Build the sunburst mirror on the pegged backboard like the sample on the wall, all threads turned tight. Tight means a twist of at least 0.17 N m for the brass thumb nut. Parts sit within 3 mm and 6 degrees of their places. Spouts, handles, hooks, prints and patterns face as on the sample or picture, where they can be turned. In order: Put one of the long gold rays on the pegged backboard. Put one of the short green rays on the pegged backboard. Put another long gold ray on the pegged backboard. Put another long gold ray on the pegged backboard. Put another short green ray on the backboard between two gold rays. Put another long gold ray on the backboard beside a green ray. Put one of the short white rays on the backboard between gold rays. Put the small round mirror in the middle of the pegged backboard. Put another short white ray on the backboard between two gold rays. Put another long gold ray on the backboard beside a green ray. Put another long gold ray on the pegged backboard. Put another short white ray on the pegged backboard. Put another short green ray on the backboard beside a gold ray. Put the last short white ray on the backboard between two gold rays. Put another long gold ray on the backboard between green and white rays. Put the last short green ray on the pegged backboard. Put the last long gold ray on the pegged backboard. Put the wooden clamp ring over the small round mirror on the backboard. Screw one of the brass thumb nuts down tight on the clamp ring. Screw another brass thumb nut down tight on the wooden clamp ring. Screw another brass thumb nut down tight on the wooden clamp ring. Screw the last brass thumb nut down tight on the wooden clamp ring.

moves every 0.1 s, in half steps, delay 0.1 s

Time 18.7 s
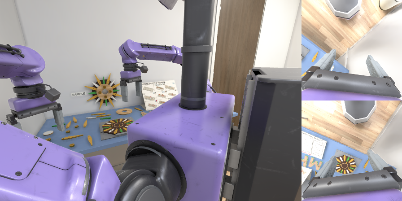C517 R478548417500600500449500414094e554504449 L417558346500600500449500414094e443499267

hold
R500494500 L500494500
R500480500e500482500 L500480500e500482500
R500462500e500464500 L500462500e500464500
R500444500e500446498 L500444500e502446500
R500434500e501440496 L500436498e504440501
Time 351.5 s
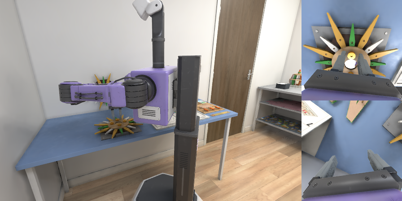C517 R455597544500600500463500407094e534532571 L439604479501600499597500525038e414535400

L500506500502516500482
L500500500502544500500e500520498
L500500500500554500500
L500500500500544500500
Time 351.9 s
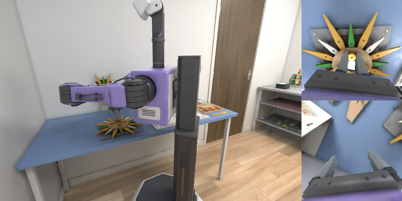C517 R455597544500600500463500407094e534532571 L439605479500600500600500509024e414537400

hold
L498500500500510500495
hold
hold
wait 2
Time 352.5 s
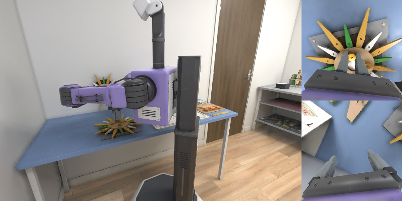C517 R455597544500600500463500407094e534532571 L439605479500600500600500500023e414538400

L498500498500504500510
L498500498500504500508
L500500498500502500500
hold
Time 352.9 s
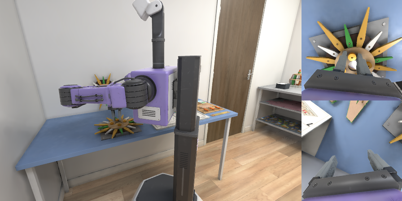C517 R455597544500600500463500407094e534532571 L438605479500600500600500499031e414538400

L502490500
L500474498
L494464488500494500500
L485466468500482500500
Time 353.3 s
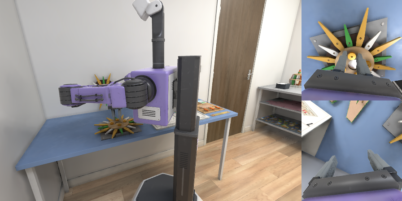C517 R455597544500600500463500407094e534532571 L438602479500600500600500499031e414536399

L478478452500470500500e491482451
L474488443500458500500
L474494443500454500500
L472496442500450500500
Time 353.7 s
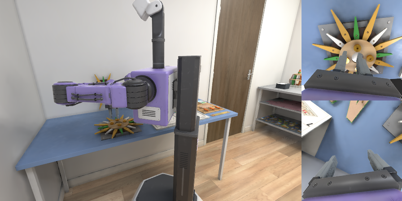C517 R455597544500600500463500407094e534532571 L435599471500600500598500519031e413533391

L472496444500450500540
L472498442498450500540
L472498442498450500540e502486439
L474498443498452500526e504488439
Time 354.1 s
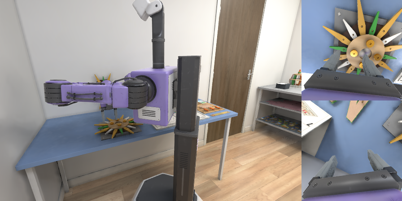C517 R455597544500600500463500407094e534532571 L430598462500600500589500545071e412529381

L474496443500452500500e506492438
L474496443500452500500e509488436
L474498443500450500500e510488437
L472498442498450500500e512492439
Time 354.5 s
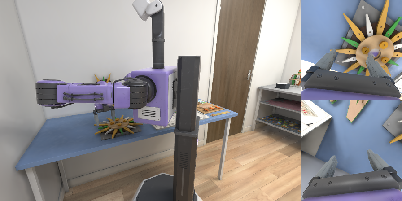C517 R455597544500600500463500407094e534532571 L426598452500600501573499568094e413528371

L472498444498450500500e514490440
L472498442498452500500e516492440
L474498443500452500500
L474496443500450500500
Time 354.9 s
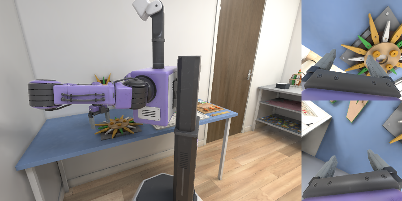C517 R455597544500600500463500407094e534532571 L421598443500600500552500586094e416527361

L474498443500450500500
L472496444500450500500
L472498444498452500500
L472496444498452500500
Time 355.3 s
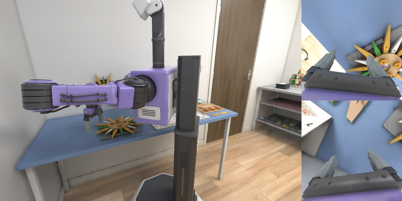C517 R455597544500600500463500407094e534531571 L416597433500600501523499597094e420525352

L474498443498452500500e528504449
L474498443500450500500
L476498445500458500500
L475498447500472500500
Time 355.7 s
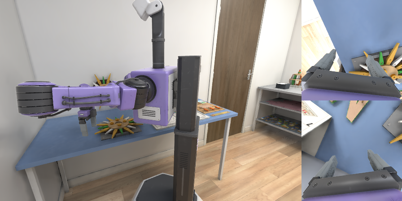C517 R455597544500600500463500407094e534532571 L413597425500600501499499600094e425526343

L481498459
hold
hold
L498500498
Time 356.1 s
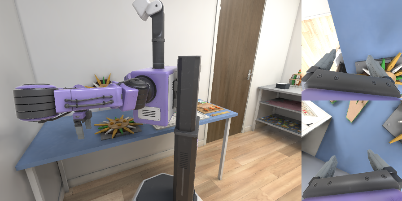C517 R455597544500600500463500407094e534532571 L410597420500600501493499600094e428526339

hold
hold
hold
hold
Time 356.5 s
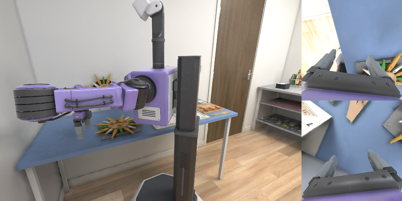C517 R455597544500600500463500407094e534532571 L410597420500600501494499600094e428526339

hold
hold
hold
hold
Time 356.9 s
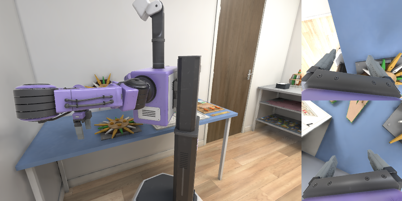C517 R455597544500600500463500407094e534532571 L410597420500600500494500600094e428526339

done
